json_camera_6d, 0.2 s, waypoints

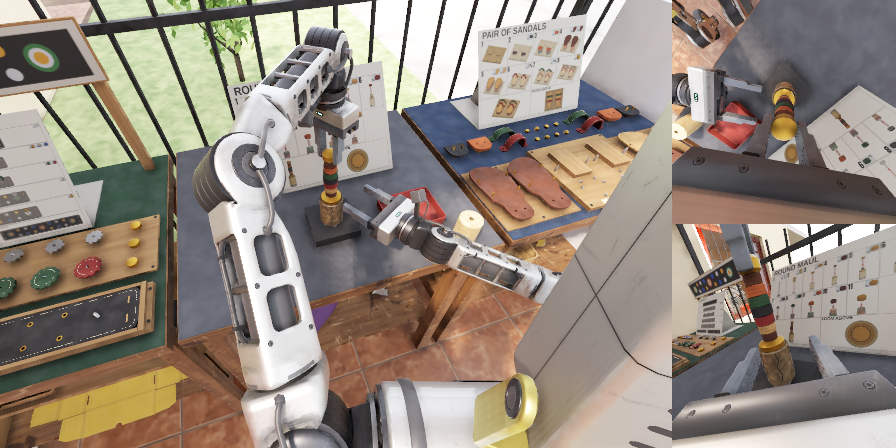R 54 -58 752, -76 -49 42, 65 -59 47, 68. L -13 -148 677, 1 63 77, -77 -49 42, 32. Base. Camera 666, -1 -63 -77
{"right": {"position": [0.054, -0.058, 0.752], "rotation": [-0.018, -0.634, -0.773, 0.650, -0.595, 0.473], "gripper": 0.068}, "left": {"position": [-0.013, -0.148, 0.677], "rotation": [-0.643, 0.597, -0.479, -0.765, -0.491, 0.416], "gripper": 0.032}, "base": [0.000, 0.000, 0.000]}

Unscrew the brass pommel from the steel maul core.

{"right": {"position": [0.054, -0.058, 0.752], "rotation": [-0.018, -0.635, -0.773, 0.650, -0.595, 0.473], "gripper": 0.068}, "left": {"position": [-0.013, -0.147, 0.678], "rotation": [-0.708, 0.552, -0.441, -0.706, -0.541, 0.456], "gripper": 0.044}, "base": [0.000, 0.000, 0.000]}
